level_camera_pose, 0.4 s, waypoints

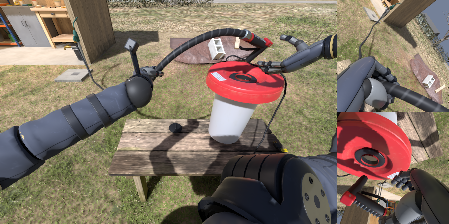R 362 150 511, -36 -8 93, -33 94 -5, 76, tips 15 1 125, 21 92 125, 4 92 125, -12 92 121, -28 94 108. L -39 212 507, 61 13 78, 79 -23 -58, 2, tips 1 -32 122, 21 -47 123, 3 -51 125, -11 -69 121, -20 -98 103. Head -45 39. Camera 1095, 0 63 78, 100 0 0
R590538378464492593467594495076t500500500i500500500m500500500r500500500l500500500 L490553377561513578579477442002t500500500i500500500m500500500r500500500l500500500 E500500

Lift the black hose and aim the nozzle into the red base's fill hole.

R585538391468490594465594498067t500504500i500497500m500497500r500499500l500499501 L491552376559512580578469446000t520452476i499518490m502515492r499506499l493517506
